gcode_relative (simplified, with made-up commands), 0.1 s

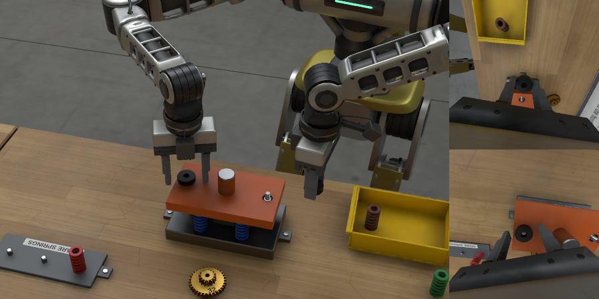R 470 -196 116, 0 0 -100, -48 88 0, 58. L 436 39 150, 0 0 -100, 100 0 0, 33. Base. Camera 1308 252 972, -70 -31 -64, -40 92 -1

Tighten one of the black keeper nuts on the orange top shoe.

T1 G91 G1 X0.0 Y0.0 Z0.0 A0.0 B0.0 C12.9 S57.9
T2 G91 G1 X0.0 Y0.0 Z0.0 A0.0 B0.0 C0.0 S22.8
